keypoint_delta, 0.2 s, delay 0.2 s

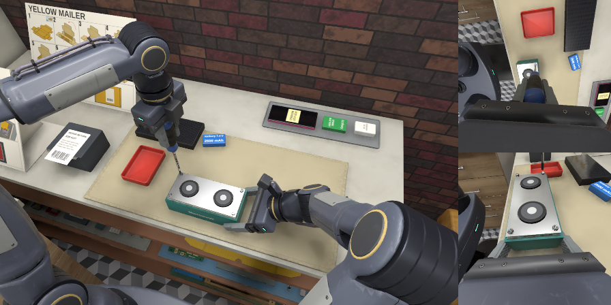R -13 716 373, -77 58 26, 32 0 95, 90. L -154 516 453, 0 100 0, 51 0 86, 29. Base. Camera 1542, -3 79 61, 100 4 0

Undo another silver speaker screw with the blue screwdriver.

R499501500503501509497501490 L499499502494501462504501538 B500500500
